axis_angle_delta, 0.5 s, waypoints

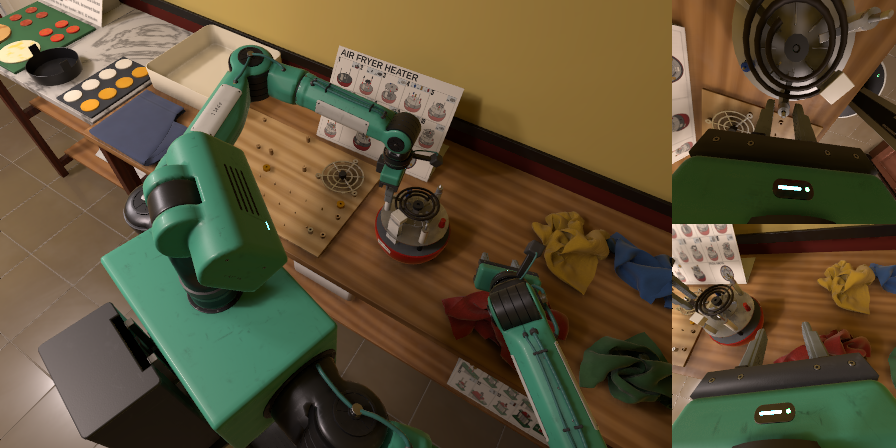R 567 -216 1101, 69 42 -59, 52 -85 0, 52. L 585 110 1025, 0 0 -100, -90 -44 0, 28. Base. Camera -10 -323 1887, 40 43 -81, 74 -67 1

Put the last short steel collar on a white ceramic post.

right position: 0.0 0.0 0.0; rotation: -0.97 -0.24 -0.09 0.1
left position: -0.7 0.5 3.6; rotation: 0.07 0.16 -0.98 0.5
base: 0.0 0.0 0.0
